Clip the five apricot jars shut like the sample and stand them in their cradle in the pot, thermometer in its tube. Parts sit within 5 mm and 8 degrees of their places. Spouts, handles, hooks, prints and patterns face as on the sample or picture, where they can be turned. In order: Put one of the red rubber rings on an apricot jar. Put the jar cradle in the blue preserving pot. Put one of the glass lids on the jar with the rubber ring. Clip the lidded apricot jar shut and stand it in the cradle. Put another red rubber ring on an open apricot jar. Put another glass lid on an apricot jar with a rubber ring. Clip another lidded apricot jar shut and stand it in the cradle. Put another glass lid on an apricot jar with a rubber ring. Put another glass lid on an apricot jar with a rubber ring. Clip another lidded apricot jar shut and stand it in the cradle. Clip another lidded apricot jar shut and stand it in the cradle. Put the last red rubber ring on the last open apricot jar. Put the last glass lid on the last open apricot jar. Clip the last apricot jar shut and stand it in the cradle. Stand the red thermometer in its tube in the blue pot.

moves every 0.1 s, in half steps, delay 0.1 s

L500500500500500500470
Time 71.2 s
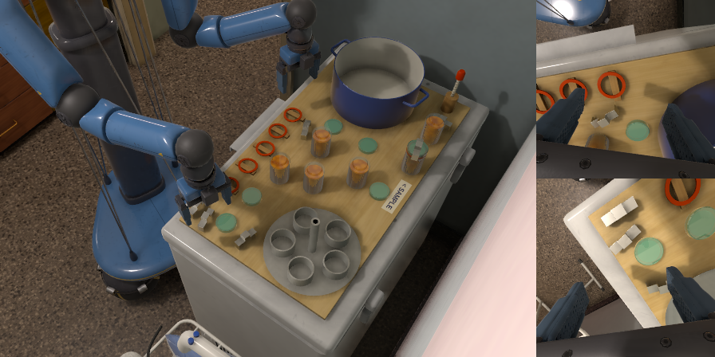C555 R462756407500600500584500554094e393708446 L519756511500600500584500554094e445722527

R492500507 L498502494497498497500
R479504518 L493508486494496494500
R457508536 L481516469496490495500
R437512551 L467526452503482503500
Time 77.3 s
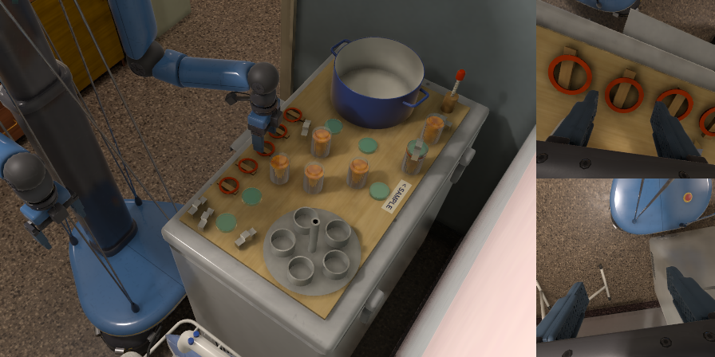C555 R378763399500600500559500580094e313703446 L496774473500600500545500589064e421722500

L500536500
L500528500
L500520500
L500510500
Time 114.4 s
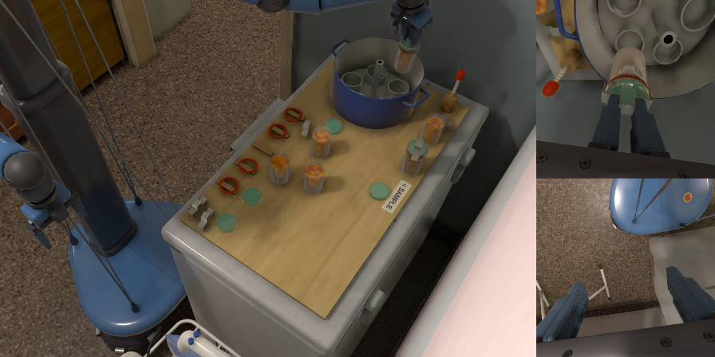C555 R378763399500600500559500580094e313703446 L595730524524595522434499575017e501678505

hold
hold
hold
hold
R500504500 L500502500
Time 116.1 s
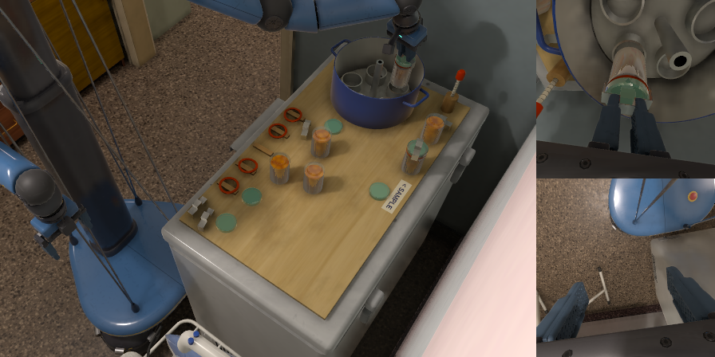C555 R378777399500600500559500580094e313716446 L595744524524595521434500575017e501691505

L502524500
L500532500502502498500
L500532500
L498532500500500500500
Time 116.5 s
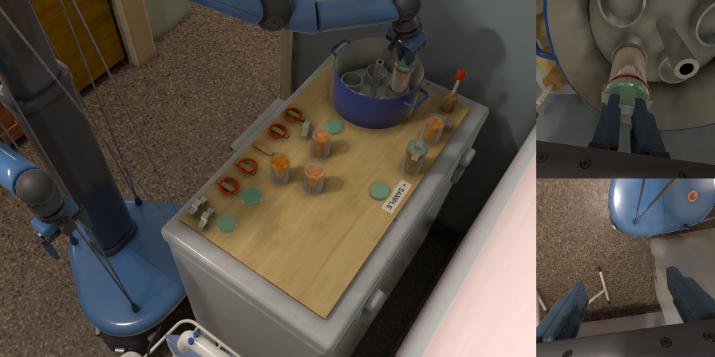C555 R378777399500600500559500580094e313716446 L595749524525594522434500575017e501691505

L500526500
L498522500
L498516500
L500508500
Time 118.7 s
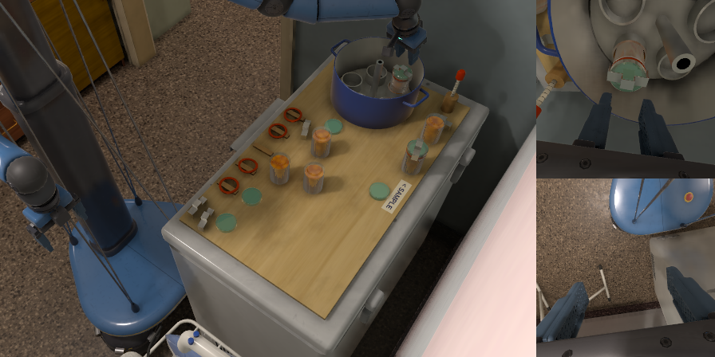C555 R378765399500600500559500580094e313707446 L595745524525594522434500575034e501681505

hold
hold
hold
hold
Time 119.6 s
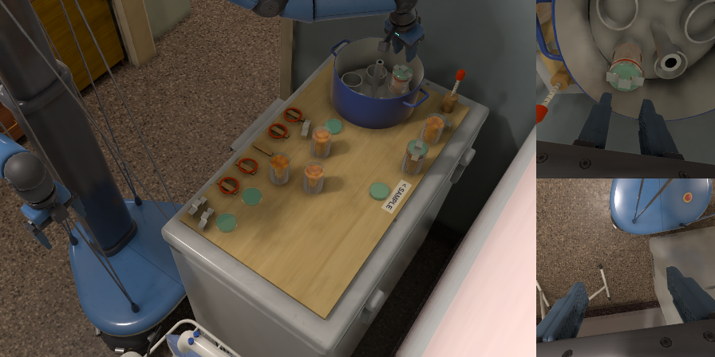C555 R378763399500600500559500580094e313703446 L592742523525595519439500579034e497683505

L413500465496536508500
L401504461496542510500
L395510456496544512500
L395514456498546512500
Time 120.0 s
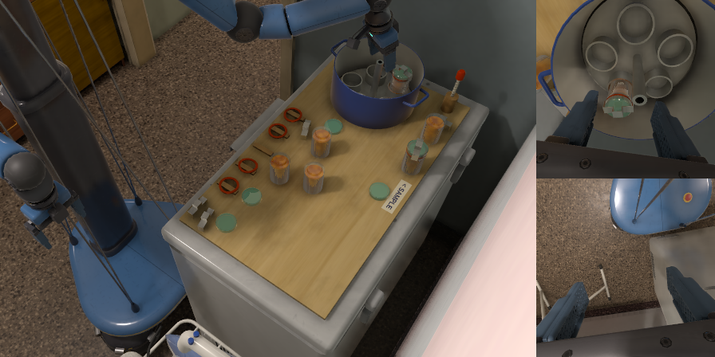C555 R378763399500600500559500580094e313703446 L574741515524597510462500592064e482700504

L395516456498546512500
L393516456498546512500
L393520456500546514500
L395526458502544514500
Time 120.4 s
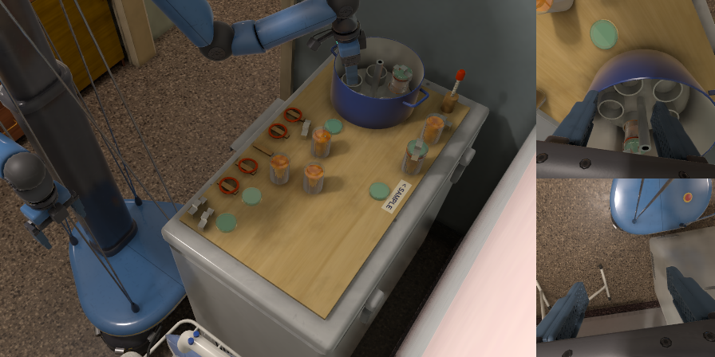C555 R378763399500600500559500580094e313703446 L551744506518598501495500600064e465712501

L401538461502542512500
L407554465502540510500
R500500500 L413564467502536510500
L415568467502536510500
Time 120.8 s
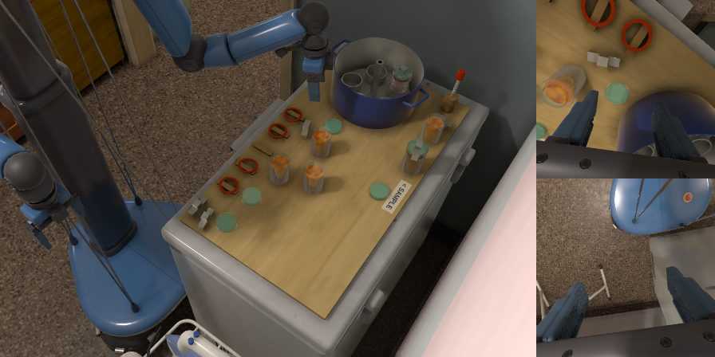C555 R378763399500600500559500580094e313703446 L529753497509600498527499596064e448719499

L419566471504536508500
L421564473504534508500
L435552476504526506500
L455536482502518504500
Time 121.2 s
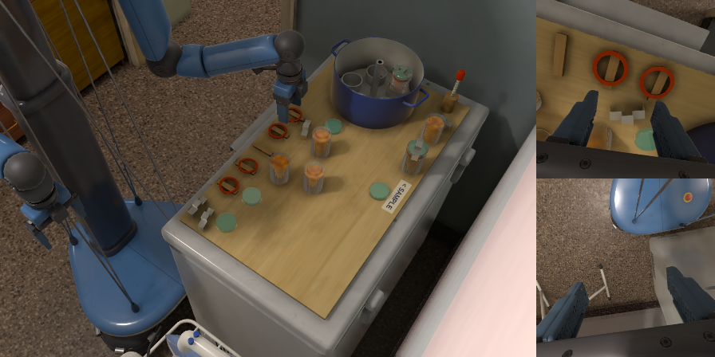C555 R378763399500600500559500580094e313703446 L511767491502600499552500585064e431722499

L474520491500512504500
L490508498500504502500
hold
hold
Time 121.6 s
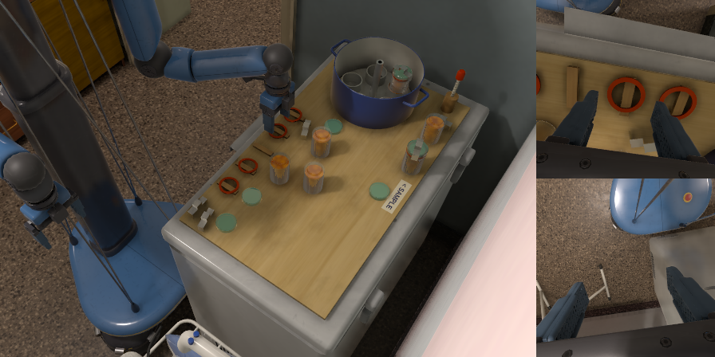C555 R378763399500600500559500580094e313703446 L504773488500600500560500580064e426722499

L502500500
L502514498
L504530498
L502538500
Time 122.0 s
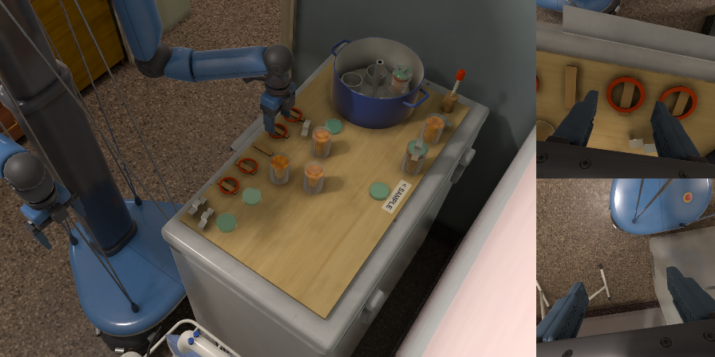C555 R378763399500600500559500580094e313703446 L505774488500600500560500580064e426722499

L500538500
L500530500
L500520500
L500510500
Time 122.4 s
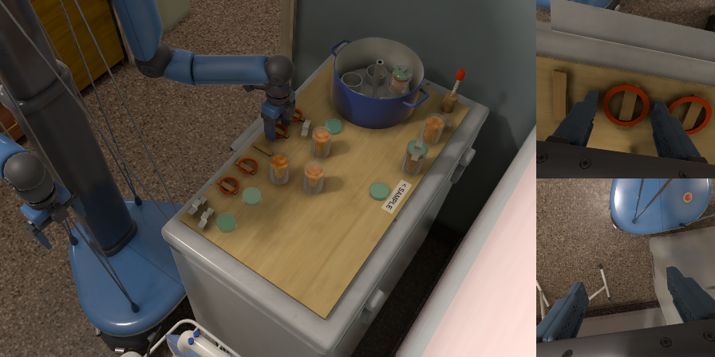C555 R378763399500600500559500580094e313703446 L505782488500600500559500580064e426722499

hold
hold
L500498500500500498476
hold
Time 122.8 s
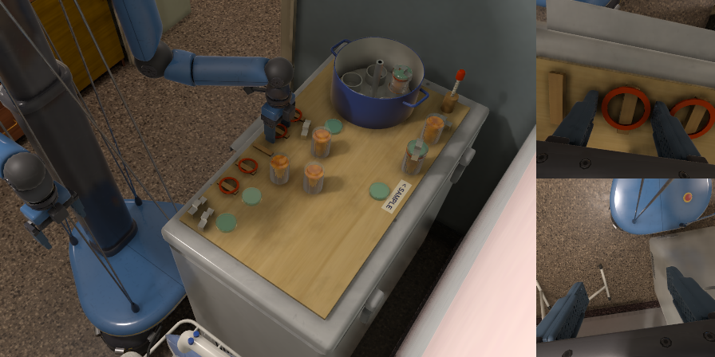C555 R378763399500600500559500580094e313703446 L505783488500600500559500580064e426722499

hold
L500500500
hold
hold
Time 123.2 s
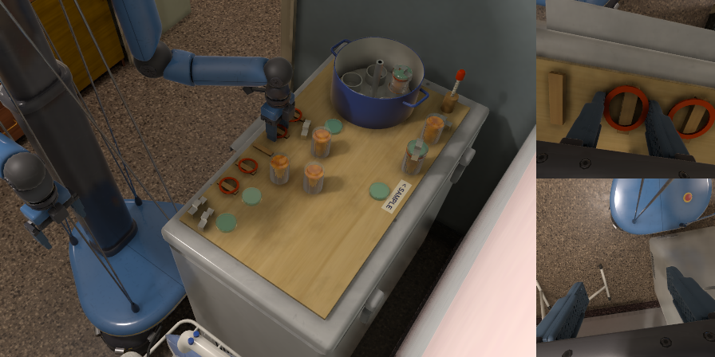C555 R378763399500600500559500580094e313703446 L505783488501600500559500580042e425722499

hold
hold
L500482500
L504464498
L518446489500494500500
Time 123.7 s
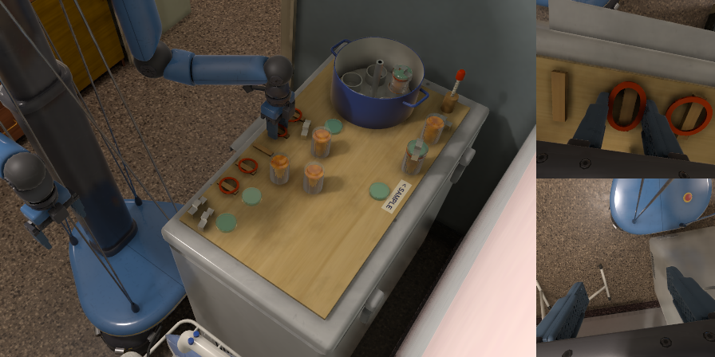C555 R378763399500600500559500580094e313703446 L505780488501600500559500580040e425722499

L533432479500488500500
L545428471500484502500
L557430466500482502500
L565438462500480500500
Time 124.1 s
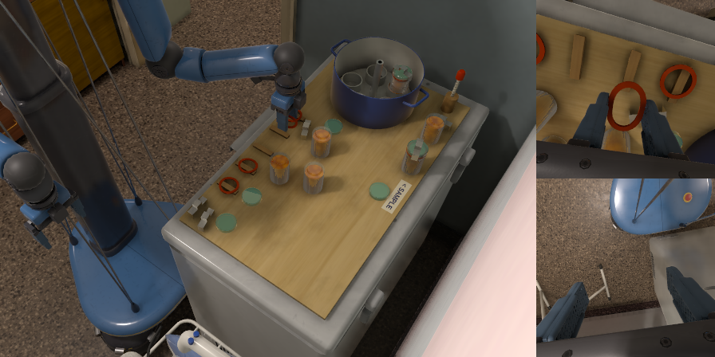C555 R378763399500600500559500580094e313703446 L513766483500600500552500586040e433721497

L567448458500476500500
L569470458500476500500
L567490460500478500500
L551504468500482500500
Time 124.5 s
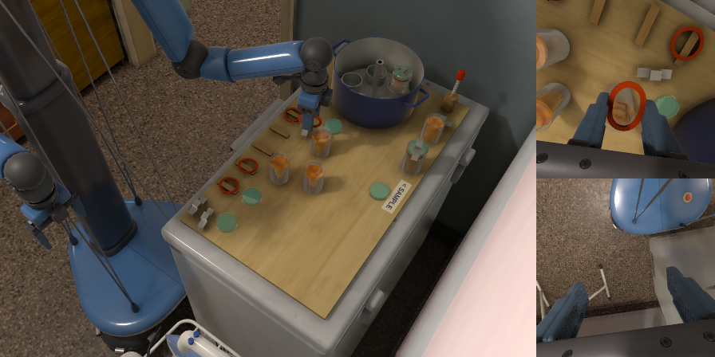C555 R378763399500600500559500580094e313703446 L528757474500600501536499593040e450717493

L533510479498488500500
L514508490
hold
L500500500500500498500
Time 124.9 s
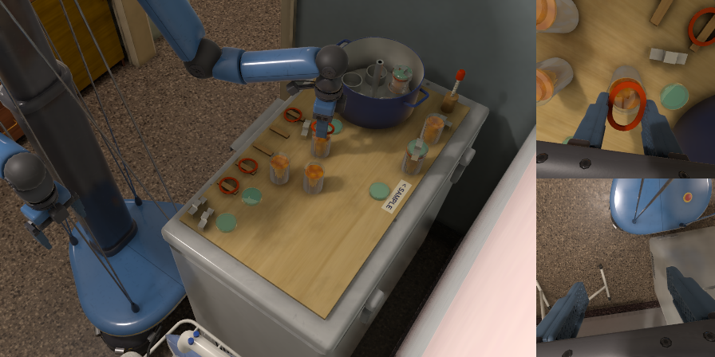C555 R378763399500600500559500580094e313703446 L534759470500600500529500596040e458714490

hold
hold
L498508500
L498514502
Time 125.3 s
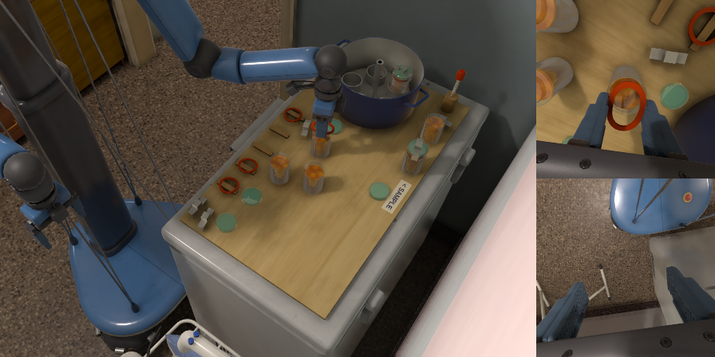C555 R378763399500600500559500580094e313703446 L534759470500600500529500596040e458714490

L500516502
L500514500
L500508500
hold
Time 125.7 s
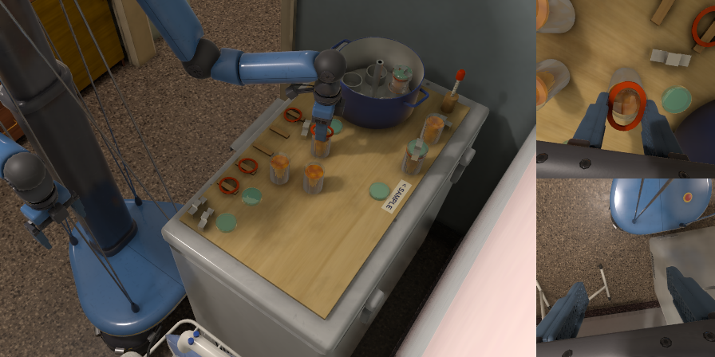C555 R378763399500600500559500580094e313703446 L534762470500600500529500596040e457715490

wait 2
L500498500500500500524
hold
L500500500
hold
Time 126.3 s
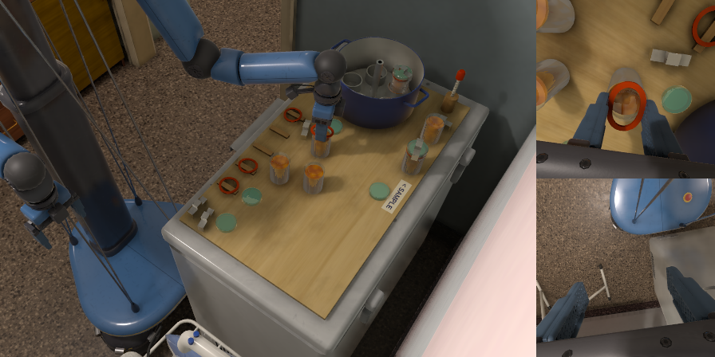C555 R378763399500600500559500580094e313703446 L534762471500600500529500596046e457715490

hold
hold
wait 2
L494482498
L484466495
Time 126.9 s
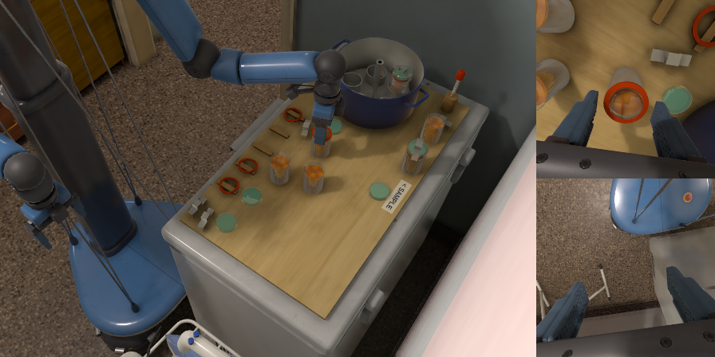C555 R378763399500600500559500580094e313703446 L534762471500600500529500596064e457715490

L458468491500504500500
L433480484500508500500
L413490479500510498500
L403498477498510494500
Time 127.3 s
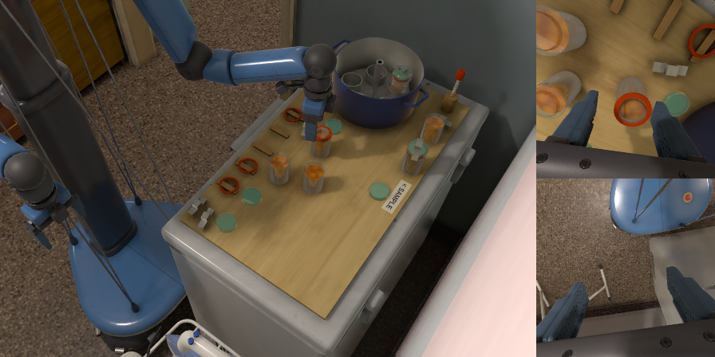C555 R378763399500600500559500580094e313703446 L526756468501600500532500595064e451717491

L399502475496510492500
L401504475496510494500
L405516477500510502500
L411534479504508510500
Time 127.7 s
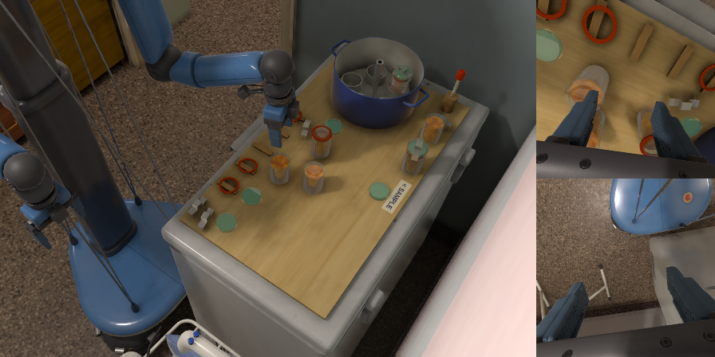C555 R378763399500600500559500580094e313703446 L504756463506600498539499592064e431722495

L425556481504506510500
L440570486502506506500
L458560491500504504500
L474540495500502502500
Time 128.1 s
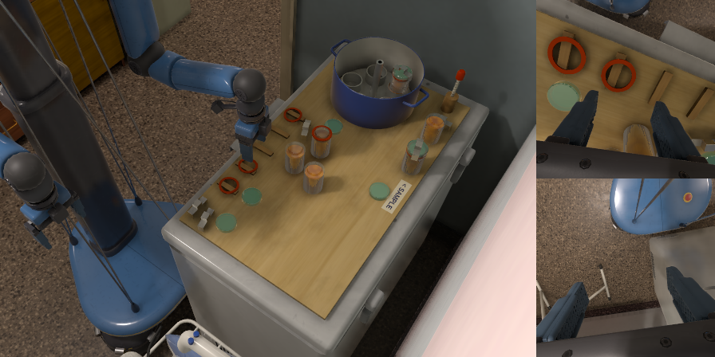C555 R378763399500600500559500580094e313703446 L487767459501600500544499590064e420722501

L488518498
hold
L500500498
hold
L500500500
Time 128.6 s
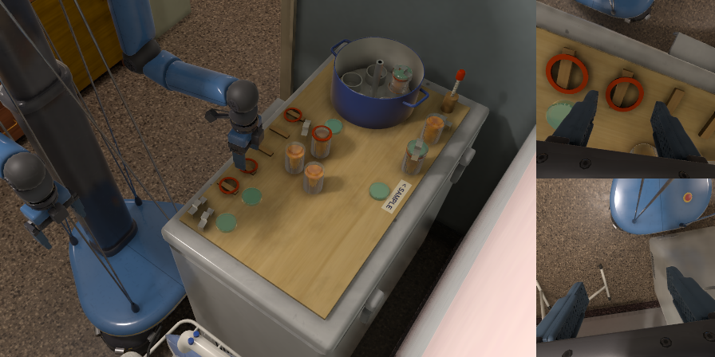C555 R378763399500600500559500580094e313703446 L484773458500600500545500590064e418722503

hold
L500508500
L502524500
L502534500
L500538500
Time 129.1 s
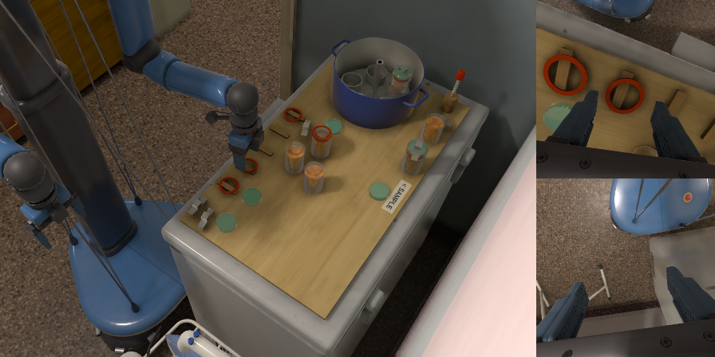C555 R378763399500600500559500580094e313703446 L484775458500600500545500590064e418722503

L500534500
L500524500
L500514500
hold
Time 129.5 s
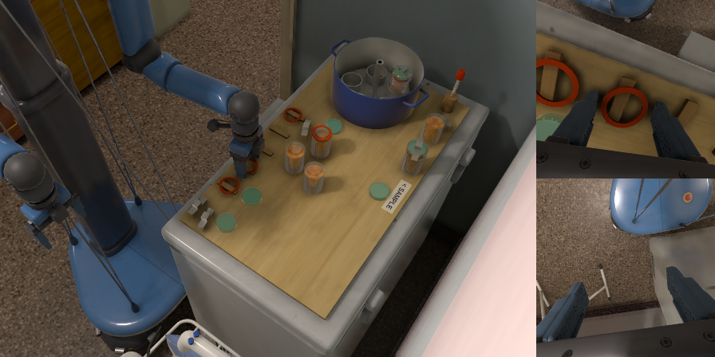C555 R378763399500600500559500580094e313703446 L484782458500600500545500590064e418722503

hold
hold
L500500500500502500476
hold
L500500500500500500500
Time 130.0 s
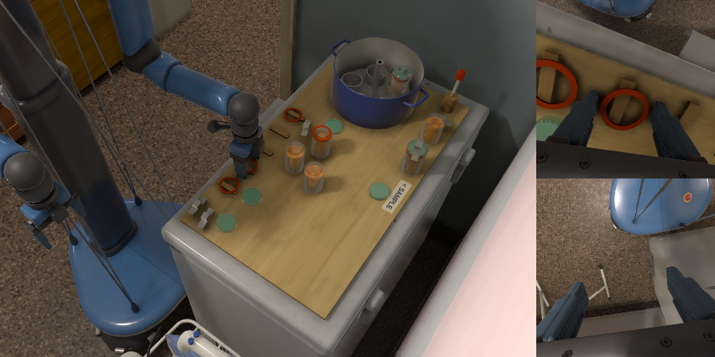C555 R378763399500600500559500580094e313703446 L484783458500600500545500589064e418722503

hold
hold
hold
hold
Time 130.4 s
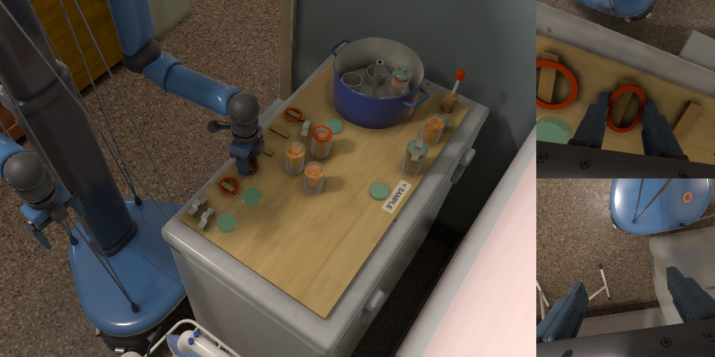C555 R378763399500600500559500580094e313703446 L484783458500600500545500589040e418722503

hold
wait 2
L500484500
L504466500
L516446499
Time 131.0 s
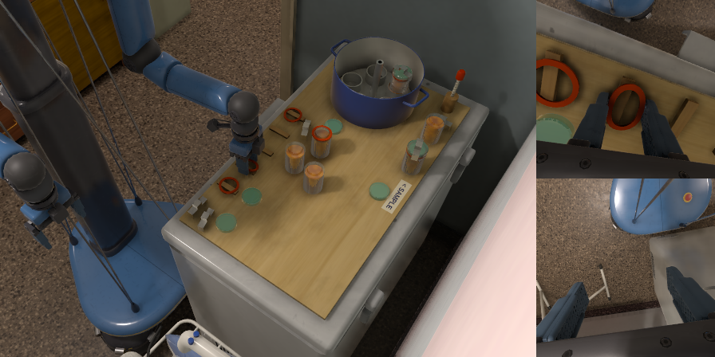C555 R378763399500600500559500580094e313703446 L484781458500600500545500589040e418722503

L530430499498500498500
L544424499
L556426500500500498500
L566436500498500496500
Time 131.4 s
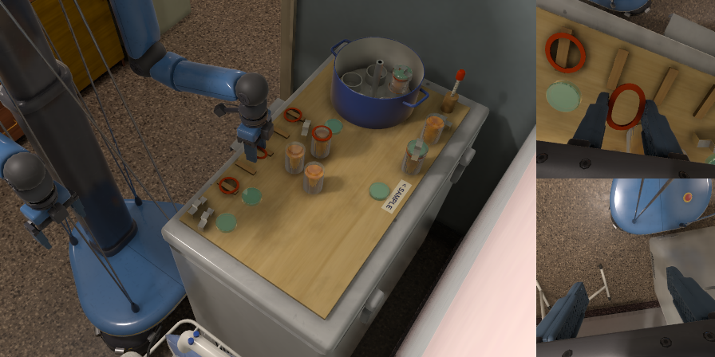C555 R378763399500600500559500580094e313703446 L492766458501600499545500589040e422722500

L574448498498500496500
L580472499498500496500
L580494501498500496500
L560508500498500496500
